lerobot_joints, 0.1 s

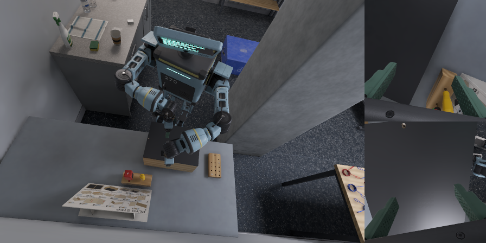R joints 109 2 -94 93 88 -83 153, 408 86 1042, 13 6 -99, -87 -47 -14, 90. L joints 112 24 -105 65 -71 87 -23, 566 172 1042, -12 -6 -99, 88 46 -13, 90. Torso joints 494. Base. Camera 881 240 2058, -49 -8 -87, -41 90 15
{"right_j1.pos": 109.0, "right_j2.pos": 1.9, "right_j3.pos": -93.9, "right_j4.pos": 93.2, "right_j5.pos": 87.9, "right_j6.pos": -82.9, "right_j7.pos": 153.5, "right_grip.pos": 82, "left_j1.pos": 112.3, "left_j2.pos": 23.7, "left_j3.pos": -104.7, "left_j4.pos": 65.5, "left_j5.pos": -70.8, "left_j6.pos": 86.5, "left_j7.pos": -23.1, "left_grip.pos": 82, "t1.pos": 493.5, "forward.pos": 0.0, "left.pos": 0.0, "turn_left.pos": 0.0}

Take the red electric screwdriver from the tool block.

{"right_j1.pos": 108.9, "right_j2.pos": 1.8, "right_j3.pos": -93.9, "right_j4.pos": 93.1, "right_j5.pos": 87.9, "right_j6.pos": -82.9, "right_j7.pos": 153.5, "right_grip.pos": 82, "left_j1.pos": 112.2, "left_j2.pos": 23.7, "left_j3.pos": -104.7, "left_j4.pos": 65.4, "left_j5.pos": -70.8, "left_j6.pos": 86.6, "left_j7.pos": -23.2, "left_grip.pos": 82, "t1.pos": 493.5, "forward.pos": 25.0, "left.pos": -31.5, "turn_left.pos": 3.0}
